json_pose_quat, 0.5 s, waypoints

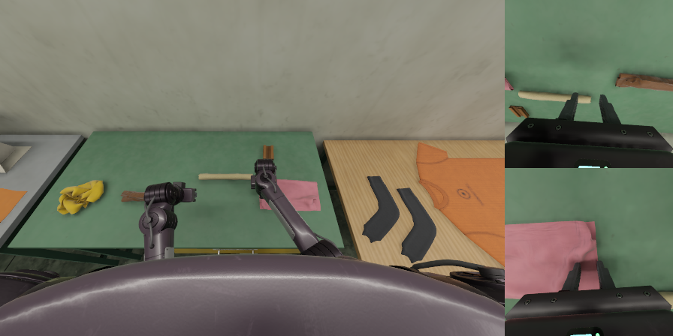R 483 -52 901, 0 -3 -100, 0 100 -3, 30. L 416 260 1011, 42 0 -91, 1 100 0, 40. Base. Head 0 56. Camera 126 1 1643, 56 0 -83, 0 -100 0
{"right": {"position": [0.483, -0.052, 0.901], "rotation": [0.002, 0.001, -1.000, 0.013], "gripper": 0.030}, "left": {"position": [0.416, 0.260, 1.011], "rotation": [0.215, 0.003, 0.977, -0.001], "gripper": 0.040}, "base": [0.000, 0.000, 0.000], "head": [-0.002, 0.978]}

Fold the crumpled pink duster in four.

{"right": {"position": [0.483, -0.052, 0.890], "rotation": [0.000, 0.001, -1.000, 0.017]}, "left": {"position": [0.415, 0.260, 1.011]}}
